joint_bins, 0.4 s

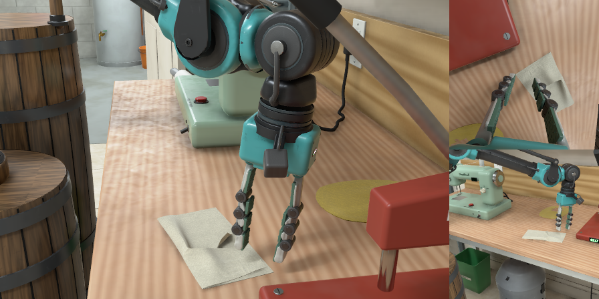R joints -47 43 114 -2 97 78, 719 491 46, -6 -11 -99, -52 -84 13, 40. Camera 1287 344 392, -92 16 -36, 17 99 0

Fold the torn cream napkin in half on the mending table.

130 115 134 133 108 126 88
